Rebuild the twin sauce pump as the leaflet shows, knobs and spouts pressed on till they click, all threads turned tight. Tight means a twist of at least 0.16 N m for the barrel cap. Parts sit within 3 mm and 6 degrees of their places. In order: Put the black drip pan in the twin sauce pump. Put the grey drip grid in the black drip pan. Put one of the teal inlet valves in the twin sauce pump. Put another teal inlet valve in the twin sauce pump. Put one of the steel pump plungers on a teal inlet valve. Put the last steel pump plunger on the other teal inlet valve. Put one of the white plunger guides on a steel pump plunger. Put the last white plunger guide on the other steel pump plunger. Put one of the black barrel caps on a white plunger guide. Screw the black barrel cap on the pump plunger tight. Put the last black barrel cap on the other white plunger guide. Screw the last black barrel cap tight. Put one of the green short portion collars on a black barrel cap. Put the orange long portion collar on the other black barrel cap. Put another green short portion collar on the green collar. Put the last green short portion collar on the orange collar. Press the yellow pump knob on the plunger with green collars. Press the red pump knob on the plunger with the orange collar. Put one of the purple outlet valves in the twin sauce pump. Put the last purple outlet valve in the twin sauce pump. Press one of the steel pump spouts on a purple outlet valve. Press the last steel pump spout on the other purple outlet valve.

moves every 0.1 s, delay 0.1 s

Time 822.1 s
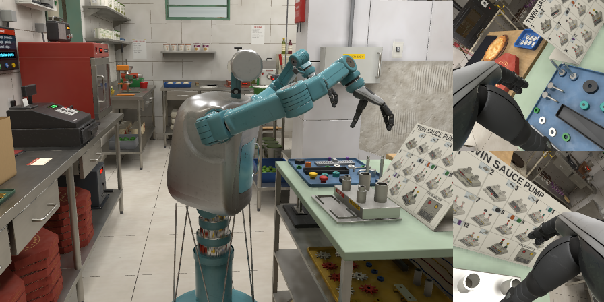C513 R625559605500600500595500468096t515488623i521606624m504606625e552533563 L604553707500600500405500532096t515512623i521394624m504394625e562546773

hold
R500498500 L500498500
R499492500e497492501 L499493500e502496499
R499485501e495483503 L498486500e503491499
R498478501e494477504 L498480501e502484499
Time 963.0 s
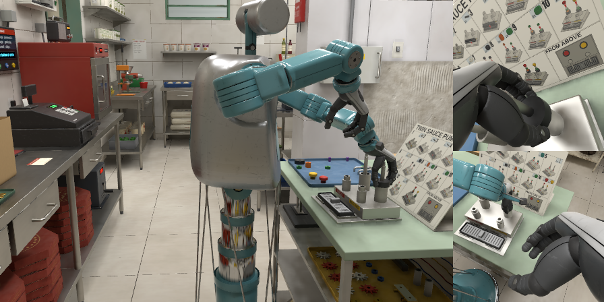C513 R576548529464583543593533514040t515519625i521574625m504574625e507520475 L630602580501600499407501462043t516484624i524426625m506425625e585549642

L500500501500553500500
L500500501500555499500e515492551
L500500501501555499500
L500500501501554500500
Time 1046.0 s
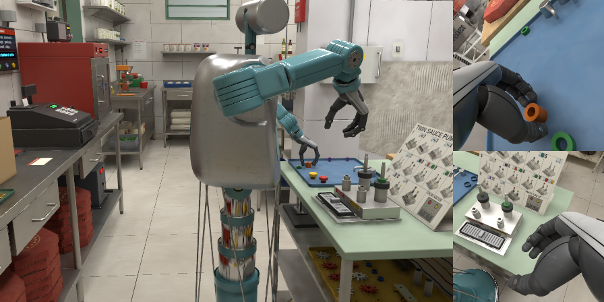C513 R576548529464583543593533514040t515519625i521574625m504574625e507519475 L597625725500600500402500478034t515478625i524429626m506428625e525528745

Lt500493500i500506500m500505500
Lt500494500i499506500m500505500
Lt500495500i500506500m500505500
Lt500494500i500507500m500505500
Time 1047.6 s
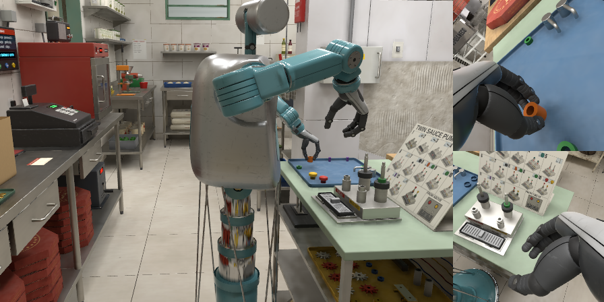C513 R576548529464583543593533514040t515519625i521574625m504574625e507519475 L600614720500600500402500480018t515469624i524437626m506435625e524524745

L518473459500503500500
L519475457500503500500
L518477455500503500500
L517479454500503500500e529522492
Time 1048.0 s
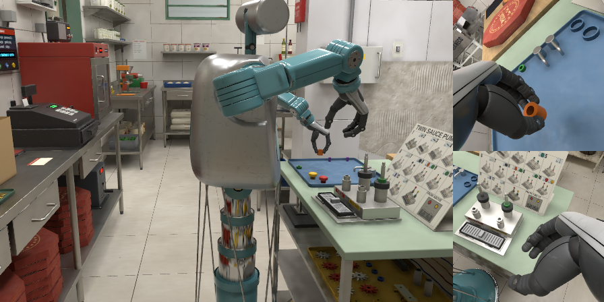C513 R576548529464583543593533514040t515519625i521574625m504574625e507519475 L608603702500600500401500484018t515469624i524437626m506435625e531531744

L517480454500503500500e534521489
L517480453500503500500
L515481452500503500500
L514482452500503500500
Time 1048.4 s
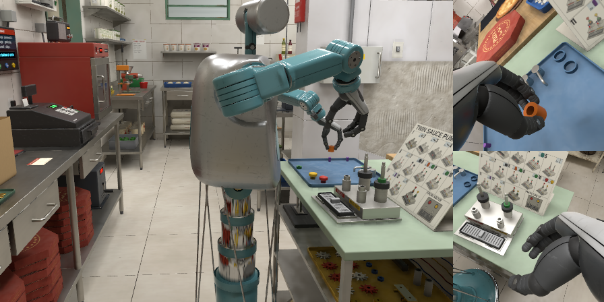C513 R576548529464583543593533514040t515519625i521574625m504574625e507519475 L614595681500600500401500488018t515469624i524437626m506435625e546540738

L514482452500503500500
L513483451500503500500
L512483451500503500500e542511467
L510483450500503500500e541506464
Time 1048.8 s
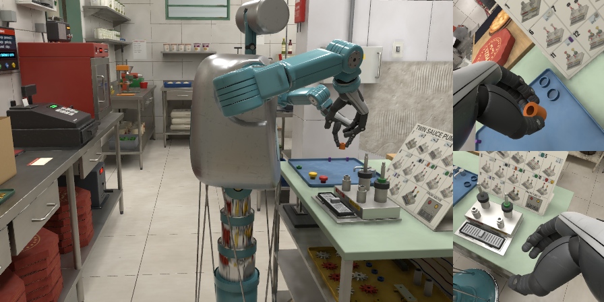C513 R576548529464583543593533514040t515519625i521574625m504574625e507519475 L620587661499600500400500492018t515469624i524437626m506435625e564547725

L509483450500503499500
L508484450500503499500
L507484450499503500500
L506485449500503500500
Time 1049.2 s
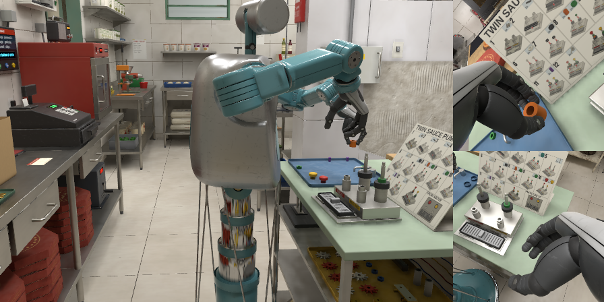C513 R576548529464583543593533514040t515519625i521574625m504574625e507519475 L623580639500600500400500497018t515469624i524437626m506435625e580549707

L505486449500504500500e526494455
L504488450500504500500e522492456
L502490454500503500500e517494458
L501495461499502499500t500493498i499505498e511497465
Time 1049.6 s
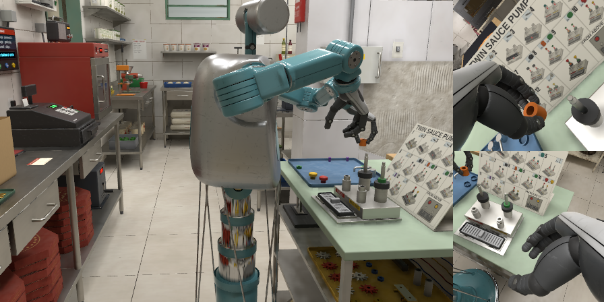C513 R576548529464583543593533514040t515519625i521574625m504574625e507519475 L625575618499600501400499502018t515469624i524437626m506435625e589546688

L500501471499502499500
L500507484
L500510495
L500507500
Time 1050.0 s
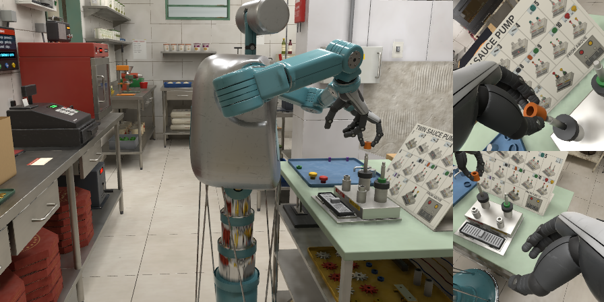C513 R576548529464583543593533514040t515519625i521574625m504574625e507519475 L625577610500600500400500503018t515469624i524437625m506435625e590547681

hold
hold
L500501500
L500502500502500500500
L499503499504500499500
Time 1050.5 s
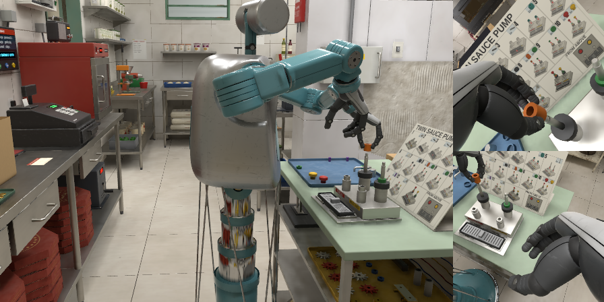C513 R576548529464583543593533514040t515519625i521574625m504574625e507519475 L625578610500600501400500503018t515469624i524437625m506435625e590548681

L499504499
L499505499
L500506500
L500505500
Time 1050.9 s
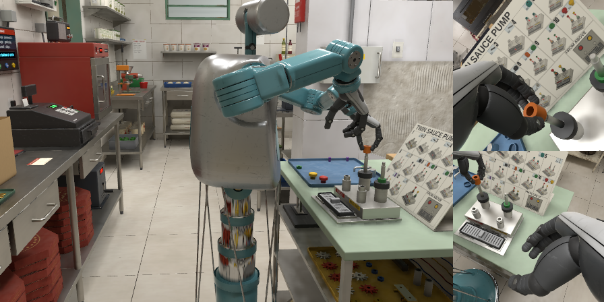C513 R576548529464583543593533514040t515519625i521574625m504574625e507519475 L625580610501600503400501504018t515469624i524437625m506435625e590548680

L500505500
L500505500
L500505500
L500505500
